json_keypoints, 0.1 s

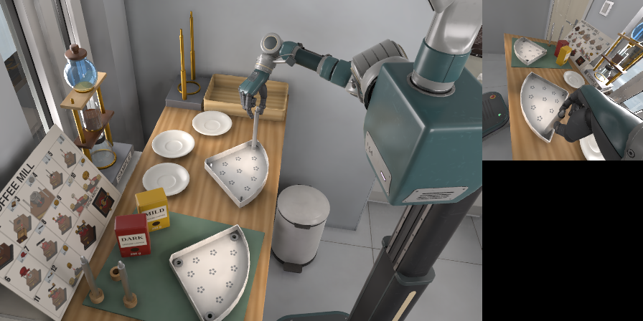R 249 -524 169, -13 23 -97, 86 52 1, 11, tips 15 29 124, 16 65 125, 6 44 74, -10 40 66, -22 39 59. Base. Camera 463 564 993, -12 -72 -69, -99 11 5
{"arm": {"points": [264.3, -551.7, 285.2, 236.1, -532.1, 169.2, 262.3, -516.3, 169.5], "thumb": [15.1, 28.7, 123.9], "index": [15.5, 65.2, 125.3], "middle": [6.2, 43.6, 74.3], "ring": [-9.8, 40.2, 65.9], "little": [-21.7, 39.2, 59.1]}, "base": [0.0, 0.0, 0.000]}

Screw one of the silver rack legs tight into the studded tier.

{"arm": {"points": [264.6, -551.5, 285.2, 238.2, -530.8, 169.2, 260.6, -517.3, 169.5], "thumb": [15.1, 31.4, 123.9], "index": [15.5, 61.8, 125.3], "middle": [6.2, 43.8, 74.4], "ring": [-9.9, 40.4, 65.7], "little": [-21.0, 39.0, 58.3]}}
